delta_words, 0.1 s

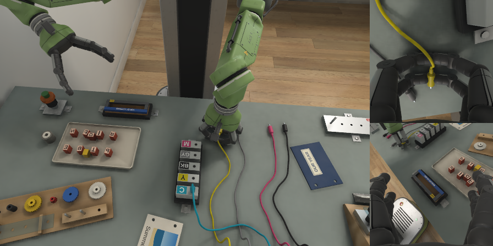R -269 474 480, 65 57 -50, -69 18 -70, 126, tips 18 -74 147, 18 74 147, -18 74 147, -18 -74 147. L 99 626 360, 0 100 -1, -92 0 39, 0, tips 19 6 129, 18 -3 129, -18 -11 129, -18 11 128. Base. Camera 625, 0 84 55, 100 1 0

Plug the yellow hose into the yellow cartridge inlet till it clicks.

R right 0 tipaway 0 L up 9 tipnear 3 cw 1 tipleft 1t500480484i500530472m500530476r500471477 B500500500
